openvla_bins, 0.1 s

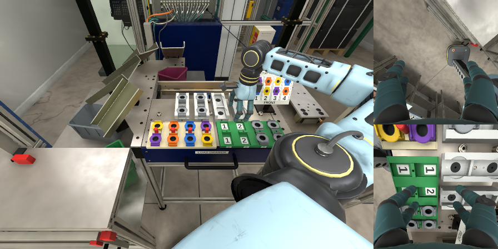R 203 -54 619, 0 67 74, -2 -74 67, 72, tips 19 -44 131, 19 45 131, -19 43 131, -19 -43 131. L -530 174 -80, 0 67 74, 74 -50 45, 112, tips 19 66 131, 19 -66 131, -19 -66 131, -19 66 131. Base. Head -42 48. Camera 505, 0 -67 -74

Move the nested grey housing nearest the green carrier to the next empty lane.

111 124 132 128 128 128 165 128 128 128 128 128 128 128 128 128 128 128 128 128 128 128 128 128 128 255 128 128 128 128 128 128 128 128 128 128 128 128 128 128 128 128 128
